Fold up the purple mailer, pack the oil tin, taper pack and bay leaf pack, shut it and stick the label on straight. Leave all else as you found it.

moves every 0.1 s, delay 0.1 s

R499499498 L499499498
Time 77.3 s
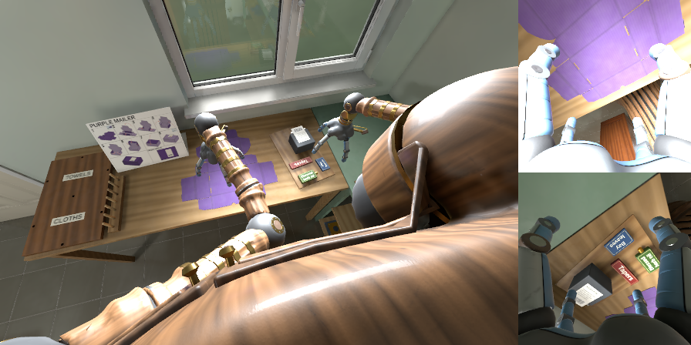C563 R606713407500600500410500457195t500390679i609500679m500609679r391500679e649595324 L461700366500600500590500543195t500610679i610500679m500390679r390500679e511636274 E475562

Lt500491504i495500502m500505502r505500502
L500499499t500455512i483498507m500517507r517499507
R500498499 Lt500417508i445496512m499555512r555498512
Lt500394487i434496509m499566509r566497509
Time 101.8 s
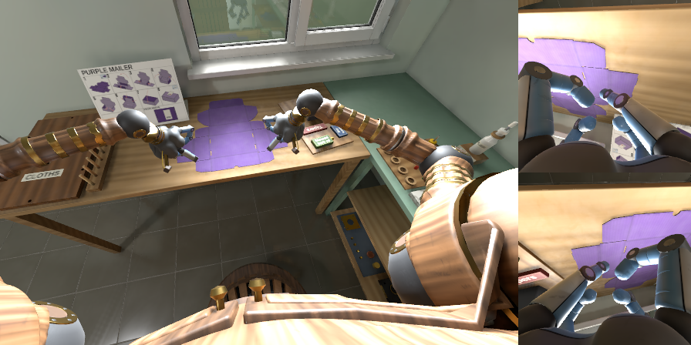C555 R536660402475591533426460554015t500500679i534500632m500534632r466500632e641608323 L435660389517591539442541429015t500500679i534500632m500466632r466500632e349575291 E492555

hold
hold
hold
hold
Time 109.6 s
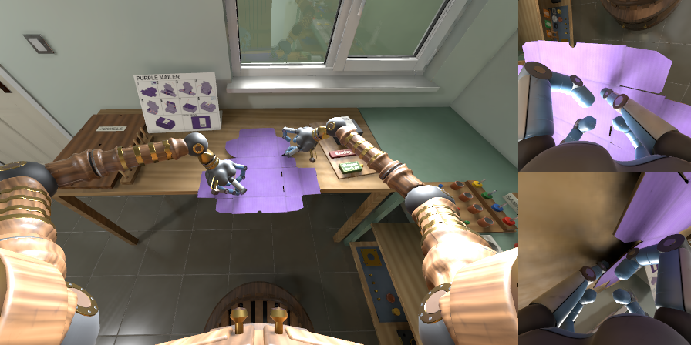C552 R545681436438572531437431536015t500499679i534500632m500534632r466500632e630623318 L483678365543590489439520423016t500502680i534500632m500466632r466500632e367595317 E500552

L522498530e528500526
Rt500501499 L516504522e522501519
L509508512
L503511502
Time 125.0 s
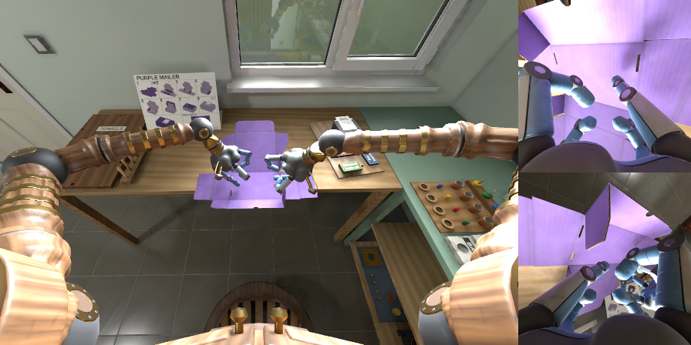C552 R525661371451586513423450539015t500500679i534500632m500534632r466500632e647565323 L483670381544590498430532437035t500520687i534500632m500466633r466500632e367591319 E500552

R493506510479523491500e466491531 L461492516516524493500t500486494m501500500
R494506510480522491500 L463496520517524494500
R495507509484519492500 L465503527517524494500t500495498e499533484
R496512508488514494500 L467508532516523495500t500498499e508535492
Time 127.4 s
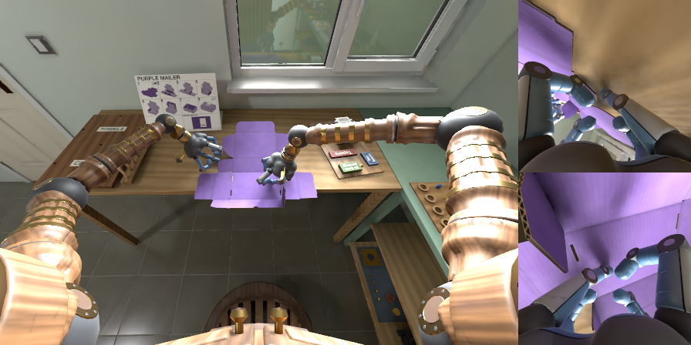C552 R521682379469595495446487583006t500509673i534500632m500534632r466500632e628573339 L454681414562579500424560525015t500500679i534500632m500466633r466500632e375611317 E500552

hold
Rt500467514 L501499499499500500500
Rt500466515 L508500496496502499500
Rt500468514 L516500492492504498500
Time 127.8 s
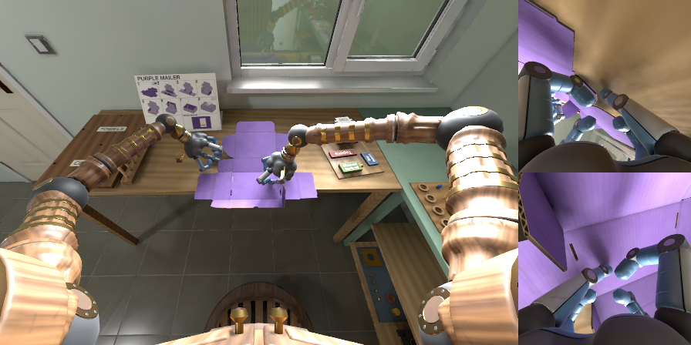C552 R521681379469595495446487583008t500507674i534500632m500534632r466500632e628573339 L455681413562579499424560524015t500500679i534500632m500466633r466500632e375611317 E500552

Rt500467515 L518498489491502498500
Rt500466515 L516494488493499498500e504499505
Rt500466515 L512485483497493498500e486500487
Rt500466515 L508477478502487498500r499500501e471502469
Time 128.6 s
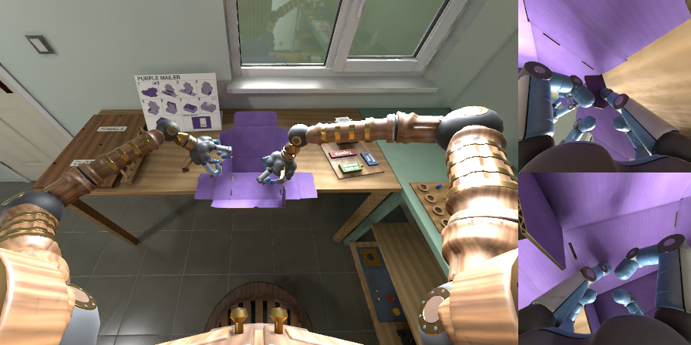C552 R521681380469595495447487583010t500505675i534500632m500534632r466500632e629573339 L470670398560579517420559506016t500501680i534500632m500466633r465500632e364610305 E500552

Rt500461515 L536506492507495506500t500498498e507498511
L533513501504498504500e515502519
Rt500463516 L527517506502499502500t500498499e518507518
Rt500462516 L520518507t500497499
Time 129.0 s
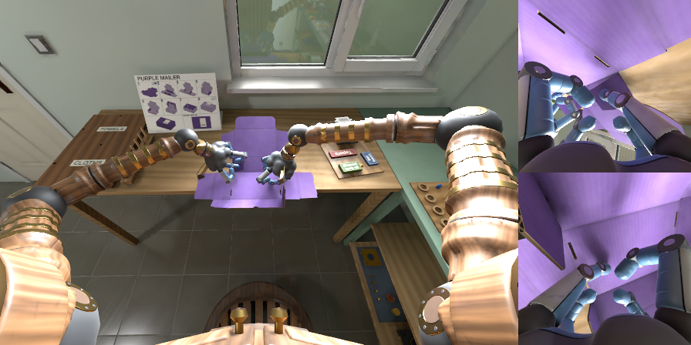C552 R521681379469595495446487583011t500504675i534500632m500534632r466500632e628573339 L483675397553581525416554506014t500499677i534500632m500466633r465500632e368610310 E500552

L512513505
L505505502t500500501
L500496498t500504502
Rt500464515 L498488493t500504502
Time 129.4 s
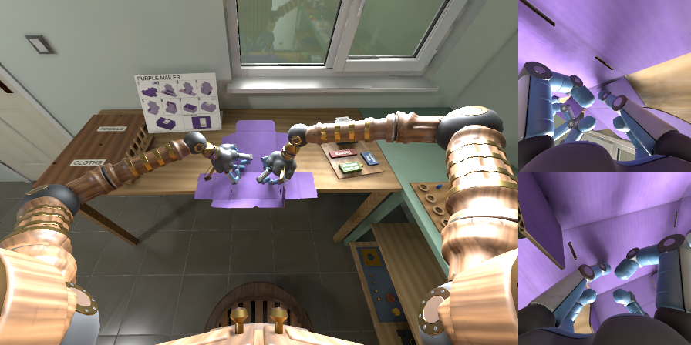C552 R521681379469595495446487583011t500504675i534500632m500534632r466500632e628573339 L486678398553581525416554506012t500497677i534500632m500466633r465500632e371612312 E500552

L497478486501500499500
Rt500465515 L496470479501500498500t500503502
Rt500466515 L496471479t500502501
Rt500467515 L497478484500500499500e489490493
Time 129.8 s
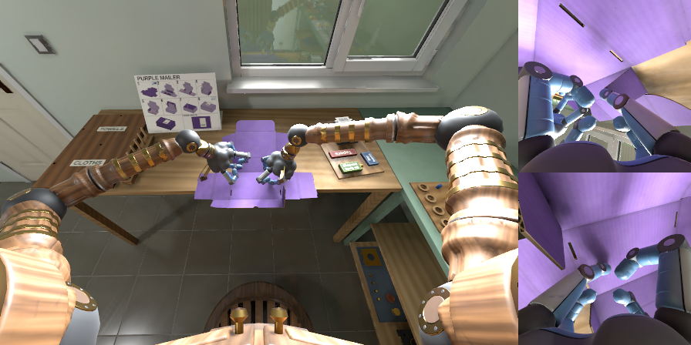C552 R521681379469595495446487583011t500504675i534500632m500534632r466500632e628573339 L484666391555579527417555506016t500501679i534500632m500466633r465500632e365609306 E500552

Rt500468515 L499487491500501499500t500499500
Rt500469514 L500495497t500499500
Rt500467514
Rt500468514
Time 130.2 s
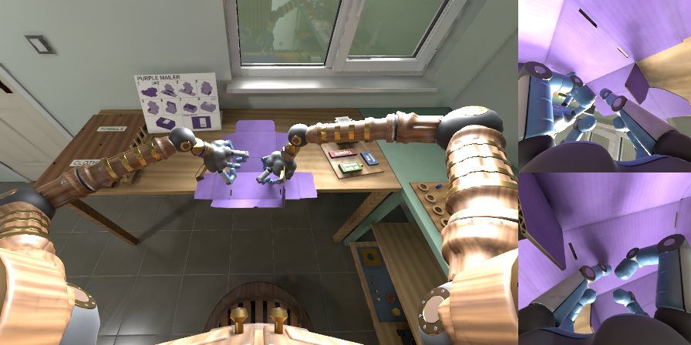C552 R521681379469595495446487583010t500505674i534500632m500534632r466500632e628573339 L483663389555579527417556507015t500500679i534500632m500466633r465500632e363607305 E500552

Rt500470515
Rt500469515
Rt500471514
R502514497t500467514 L500500499
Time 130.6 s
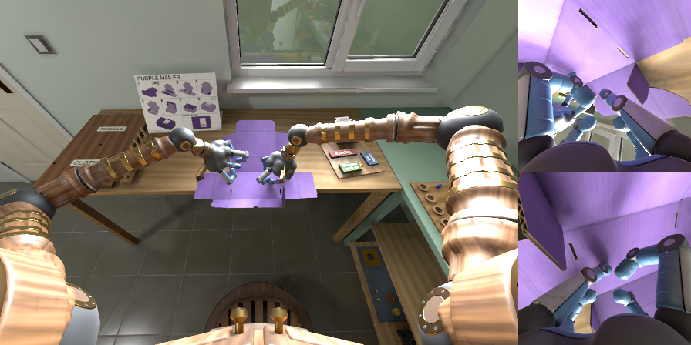C552 R521681379469595495446487583009t500506675i534500632m500534632r466500632e628573339 L483663389555579527417556507015t500500679i534500632m500466633r465500632e363607305 E500552

R498509495 L495500492501500499500
R494503492499501499500t500468514 L488500483502500497500
R491498488t500469514 L477500470502500495500
R491494486499501499500t500472512e493495504 L469500459503499493500e473508440
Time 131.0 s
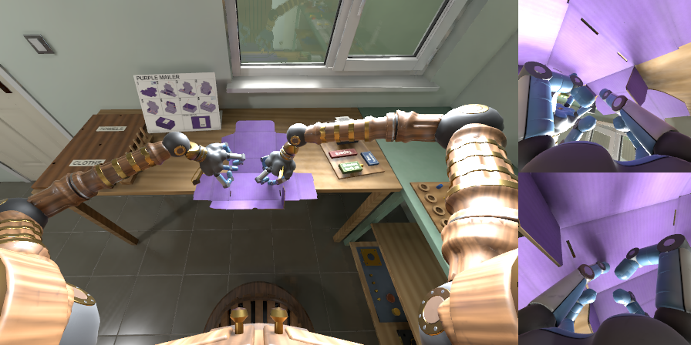C552 R519679377469595495447487584019t500496680i534500632m500534632r466500632e627571339 L478663380559576528420559508015t500500679i534500632m500466633r465500632e357610292 E500552

R492494484t500474510e494494504 L463504454504498492500e466487435
R493495484499500500500t500485505e496497503 L461509451504497492500e463460439
R492498486499498501500 L461512452503496493500e469459439
R491500489501497503500t500503499 L463513456503496493500e482478436
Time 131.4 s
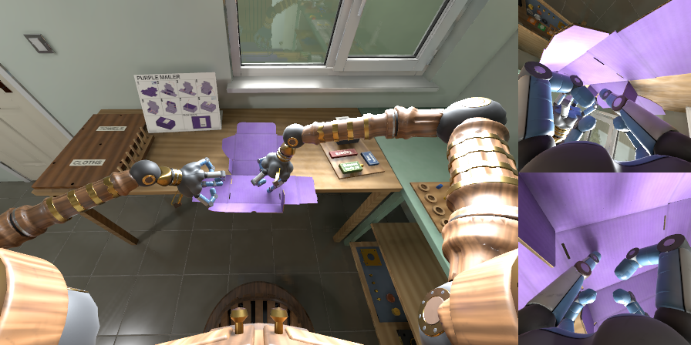C552 R515677372470595494447488584040t500475688i534500632m500534632r466500632e626569340 L461666360565567537426567508015t500500679i534500632m500466633r465500632e342599263 E500552

R488501493503492507500t500512496 L472511467502497494500
R485501497505487510500t500515495 L482507478501498497500
R486501500505487510500t500517493 L493504489
R489500500504490509500t500513494 L498502496
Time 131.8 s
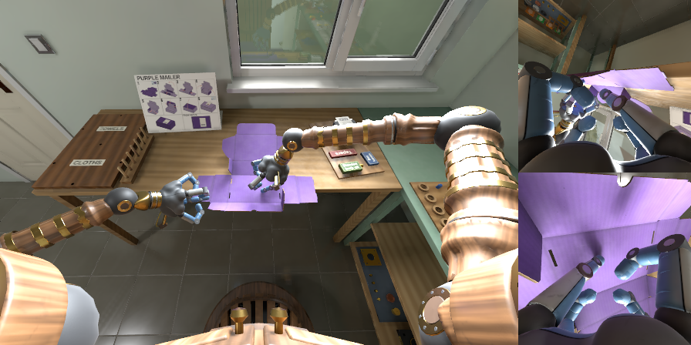C552 R509677370459591494437476574024t500491683i534500632m500534632r466500632e628575339 L452669350567562541430571508015t500500679i534500632m500466633r465500632e340597245 E500552

R494500499503494505500t500508496
R498500498501498502500t500504498 L501500499
hold
hold
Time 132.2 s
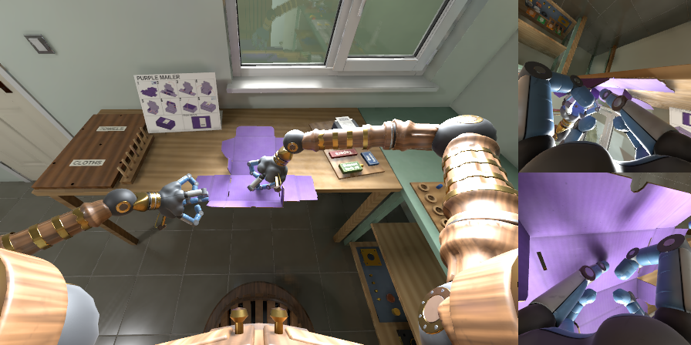C552 R507677370455589494434472570015t500500679i534500632m500534632r466500632e629578338 L452669350567562540430571507015t500500679i534500632m500466633r465500632e340597245 E500552

hold
hold
R502500499
R503500499
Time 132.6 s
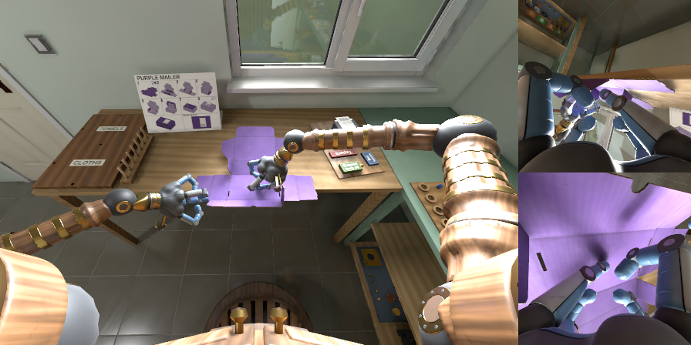C552 R507677370455589494434472570015t500500678i534500632m500534632r466500632e629578337 L452669350567562540430571507015t500500679i534500632m500466633r465500632e340597245 E500552

hold
L502500498
hold
L501499499500500499500
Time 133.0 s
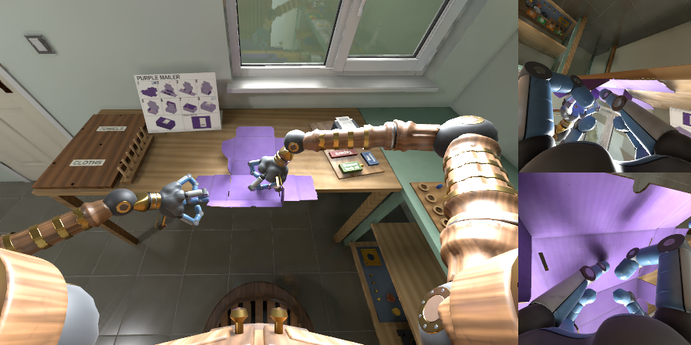C552 R507677370455589494434472570015t500500678i534500632m500534632r466500632e630578337 L452669350567562540430571508015t500500679i534500632m500466633r465500632e340597245 E500552

R500502501
R497505506500499500500e493504504
R497509507e491506505
R500512502500499500500e493508503
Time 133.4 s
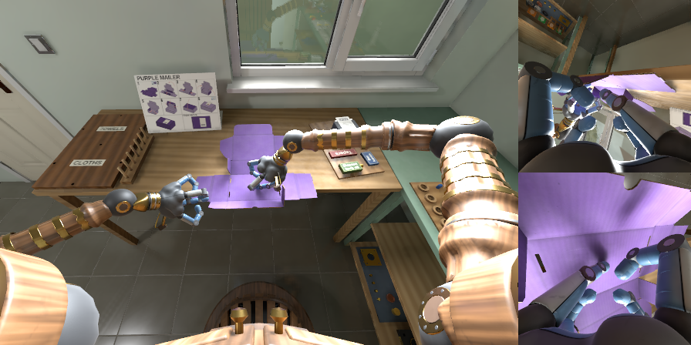C552 R506679372455589493433472569015t500500678i534500632m500534632r466500632e627579339 L452669350568561540431572507015t500500679i534500632m500466633r465500632e340597245 E500552

R502513498
R504513496t500496502
R503514496t500493504
Rt500491506
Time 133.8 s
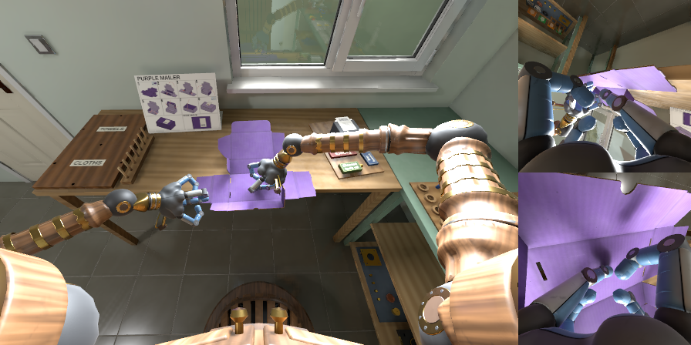C552 R507683371455589494433471568003t500512671i534500632m500534632r466500632e628582339 L452669350568561540431572508015t500500679i534500632m500466633r465500632e340597246 E500552

Rt500487508
Rt500486509
Rt500484510
Rt500481512
Rt500480513
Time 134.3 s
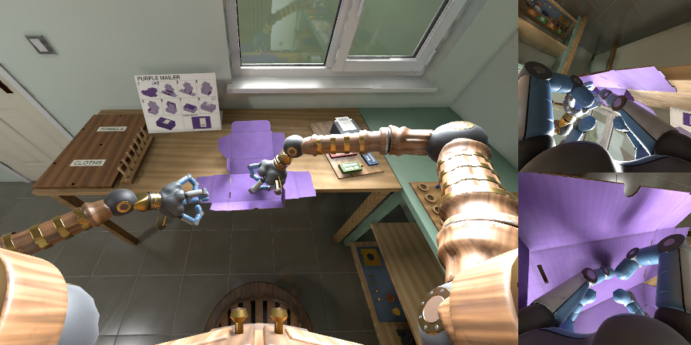C552 R507683371454589494433470568003t500512670i534500632m500534632r466500632e628582338 L452669350568561540431572508015t500500679i534500632m500466633r465500632e340597246 E500552

R500506502t500478513
R499502504t500472515
R499501507t500471514
R500503510t500472513
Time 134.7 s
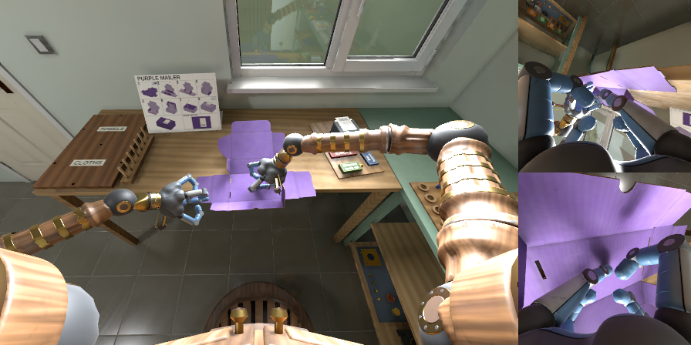C552 R506681373454589494433470568011t500504676i534500632m500534632r466500632e628582339 L452669350568561540431572507015t500500679i534500632m500466633r465500632e340597246 E500552

R501506513t500475511
R503509515e491503505
R503510513
R503511509
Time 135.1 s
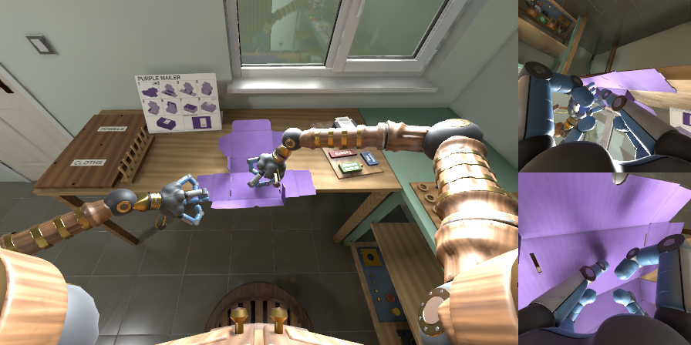C552 R506680378454589493433471569017t500498680i534500632m500534632r466500632e626582340 L452669351568561540431572508015t500500679i534500632m500466633r465500632e340597247 E500552

hold
Rt500482507
hold
Rt500483507 L501503497501499500500
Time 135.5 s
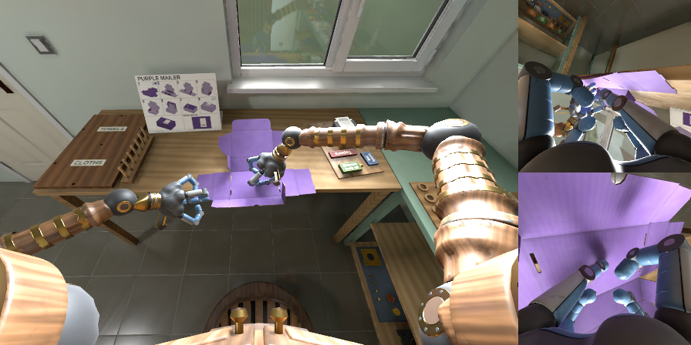C552 R506680378454589492433471569017t500498679i534500632m500534632r466500632e626582340 L452669351568561540431572508015t500500679i534500632m500466633r465500632e340597247 E500552

Rt500483508 L501510491501497499500
L502518484502494498500
L502525478503491497500e512526459
Rt500484507 L506524479502491497500e512523466
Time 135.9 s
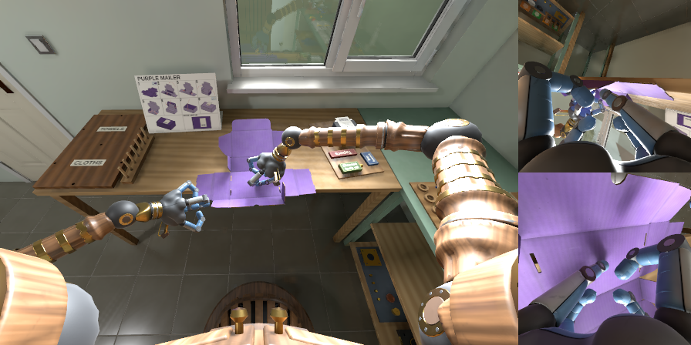C552 R506680378454589492433471569017t500498680i534500632m500534632r466500632e626582340 L453677344566558548433574504015t500500679i534500632m500466633r465500632e343605234 E500552

L514515488501495498500e512523481
L520507499500498499500e510522498
Rt500483507 L525501506e506517515
L522494512499503502500e498504533
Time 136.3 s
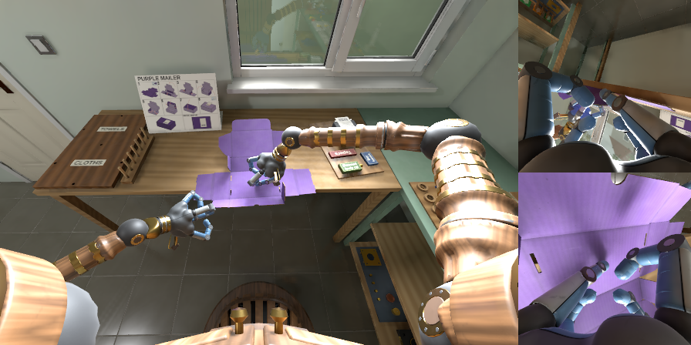C552 R506680379454589493433471569016t500499680i534500632m500534632r466500632e625582341 L461681343565556552434575501015t500500679i534500632m500466633r465500632e348615233 E500552

L512486518498507504500e488481551
Rt500484507 L506480522496510505500
L505477525496511506500t500499499
Rt500484507 L511478524497513505500t500499499
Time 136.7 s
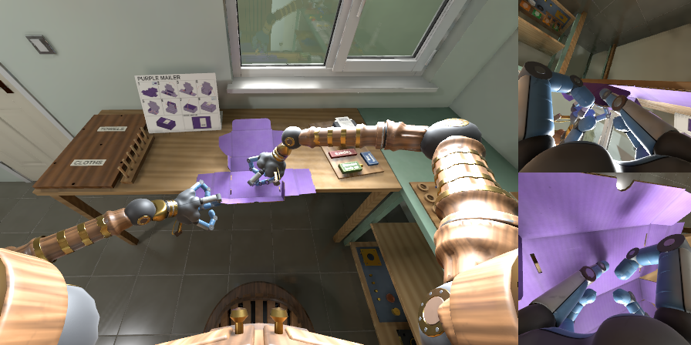C552 R506680379455589493433471569015t500500679i534500632m500534632r466500632e626582340 L464674352567563540429571507016t500501680i534500632m500466633r465500632e342599260 E500552

L521482518498514504500t500501500
L529487511499513503500t500499499
L532496500500509502500
L531505492500505500500t500496498e512511524
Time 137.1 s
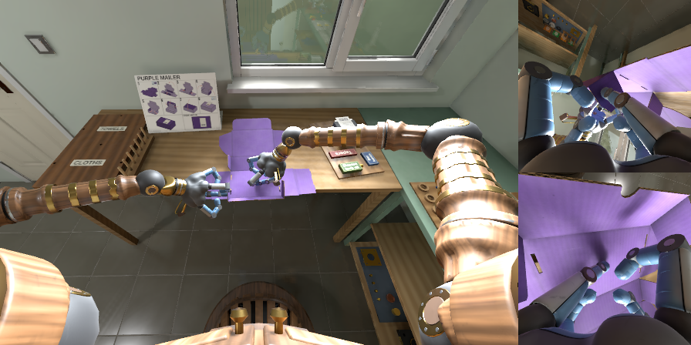C552 R506680378454589493433471569015t500500679i534500632m500534632r466500632e625581340 L475669356569567526428567519017t500502680i534500632m500466633r465500632e344584285 E500552

Rt500482507 L527513487t500496498e510524511
L522518486500501500500
Rt500483507 L517517487
L512513491
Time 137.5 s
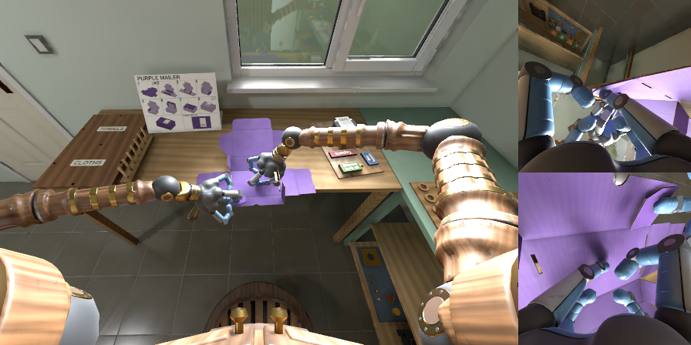C552 R506680378454589493433471569016t500499678i534500632m500534632r466500632e626582340 L485675350570567524429568520012t500498677i534500632m500466633r465500632e348596288 E500552

Lt500501501
L501499500t500502501
Rt500484508 L499489505t500503502
L497478510t500504502
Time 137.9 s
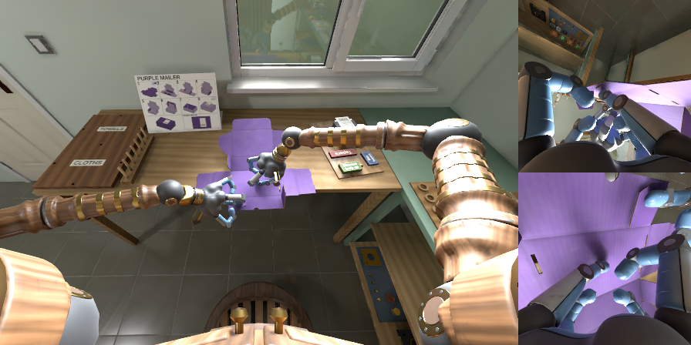C552 R506680378454589493433471569015t500499678i534500632m500534632r466500632e626582340 L486675350570567524429568520013t500498678i534500632m500466633r465500632e349597288 E500552

Rt500485508 L495467514
Rt500486507 L496464513t500502501
Rt500485507 L499472504500498499500t500501500
Rt500484507 L503485491500496499500t500499500
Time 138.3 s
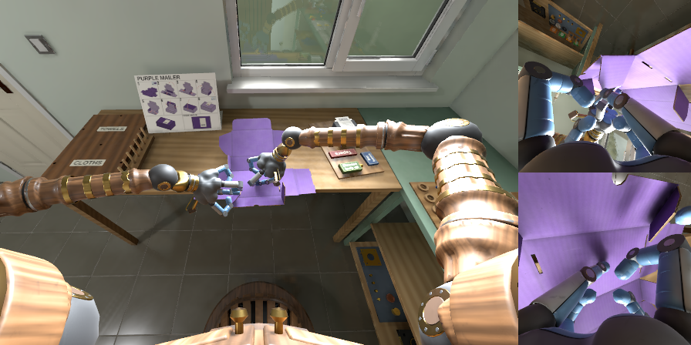C552 R506680378454589493433471569014t500501678i534500632m500534632r466500632e625582340 L484661355570567525429568519016t500501679i534500632m500466633r465500632e347585290 E500552

L508500475500493498500
L512511463500491498500e501559458
L514516459500490498500e504555458
L515519463502488498500e509549461
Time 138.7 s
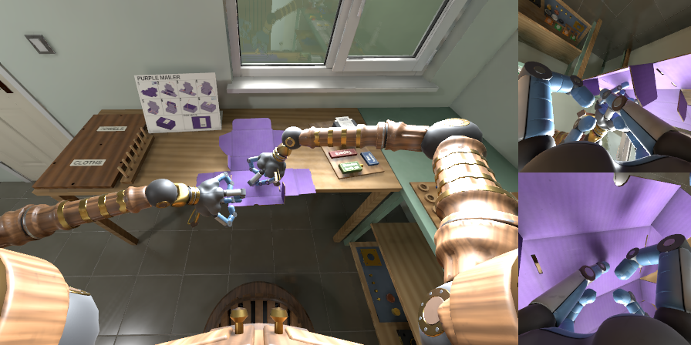C552 R506680378455589493433471569015t500500678i534500632m500534632r466500632e626582340 L488663343569565532429569511015t500500679i534500632m500466633r465500632e346600279 E500552

L516524475504487498500e516555459
Rt500485507 L515527487506486497500e524559455
L515529494508485498500e530557455
L515529498508485498500e535554455
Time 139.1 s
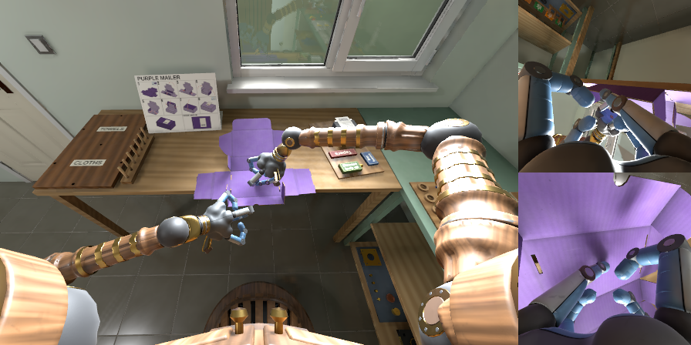C552 R506680379455589493433471569015t500500678i534500632m500534632r466500632e625582340 L495676334562558553431572501015t500500679i534500632m500466633r465500632e357631254 E500552

L513520505507489499500e531541468
R502509501 L508508513504494500500
L504495521501497500500
Rt500485507 L501484527
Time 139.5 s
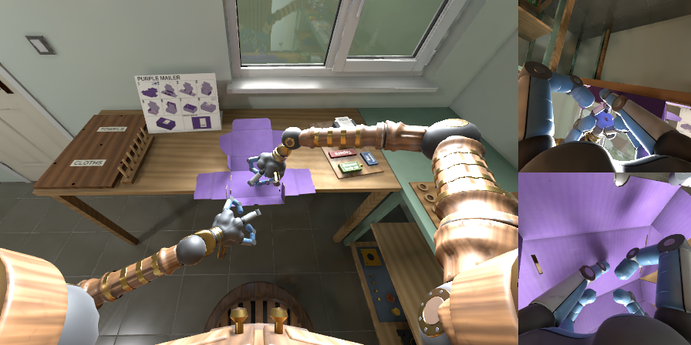C552 R506680379454589493433471569014t500501678i534500632m500534632r466500632e625582340 L498679340556553564432574498015t500500679i534500632m500466633r465500632e366643249 E500552

L500477530
L499475532
L498481526t500501500
Rt500485508 L499489515
